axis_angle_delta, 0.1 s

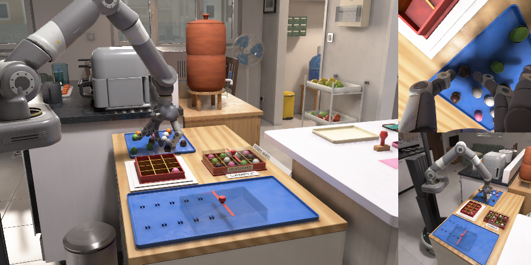R 614 156 44, 0 0 -100, -50 86 0, 38, tips 0 -32 176, 30 125 157, 0 30 178, -30 125 157. Base. Camera -8 -1214 535, 47 83 -29, 87 -50 -1

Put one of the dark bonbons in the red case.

position: -0.1 0.0 -1.4; rotation: -0.26 -0.87 0.41 0.1; gripper: 3.8; thumb: 0.0 0.0 0.0; index: 0.0 0.0 -0.1; middle: 0.0 0.0 0.0; ring: 0.0 0.0 -0.1
